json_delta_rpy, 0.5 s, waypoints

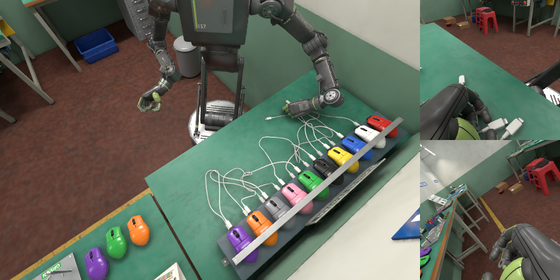R 409 -258 102, 92 16 -35, 17 -99 -1, 10, tips 18 29 106, 18 64 107, 6 43 74, -10 40 66, -22 39 60. L 219 396 -3, -46 -21 -87, -43 90 1, 2, tips 18 -34 106, 18 -58 107, 7 -43 65, -10 -41 58, -21 -41 53. Base. Camera 914 151 855, -47 -12 -87, -16 99 -5

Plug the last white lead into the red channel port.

{"right": {"position": {"x": -0.6, "y": 0.1, "z": -0.1}, "rotation": {"roll": 0.1, "pitch": 0.0, "yaw": 0.0}, "thumb": {"thumb_x": 0.0, "thumb_y": -0.2, "thumb_z": 0.1}, "index": {"index_x": -0.1, "index_y": 0.1, "index_z": 0.1}, "middle": {"middle_x": -0.3, "middle_y": -0.3, "middle_z": -0.1}, "ring": {"ring_x": 0.2, "ring_y": 0.0, "ring_z": -0.2}, "little": {"little_x": 0.4, "little_y": 0.0, "little_z": -0.4}}, "left": {"position": {"x": 3.3, "y": 10.7, "z": 30.0}, "rotation": {"roll": 0.1, "pitch": 0.4, "yaw": 10.2}, "grip": 0.00, "thumb": {"thumb_x": 0.8, "thumb_y": -8.9, "thumb_z": -3.5}, "index": {"index_x": 1.8, "index_y": 9.4, "index_z": -4.0}, "middle": {"middle_x": 0.0, "middle_y": -1.0, "middle_z": -2.0}, "ring": {"ring_x": -0.9, "ring_y": -1.7, "ring_z": -2.4}, "little": {"little_x": 0.0, "little_y": -1.0, "little_z": -1.0}}}
